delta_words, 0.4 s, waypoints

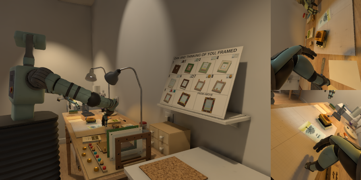R -251 402 1340, -8 98 -17, -52 10 85, 44, tips 13 11 105, 18 67 106, 4 68 106. L -588 317 1602, 0 93 37, -98 -6 17, 72, tips 13 3 104, 18 -82 105, 3 -81 105. Base. Camera 445, 0 9 100, 100 1 0

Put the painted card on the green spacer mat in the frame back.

R right 0 open 1t500500500i500501500m500500500 L right 8 down 17 near 31 tipaway 30 cw 43 tipleft 5t500501500i500499500m500500500 B500500500
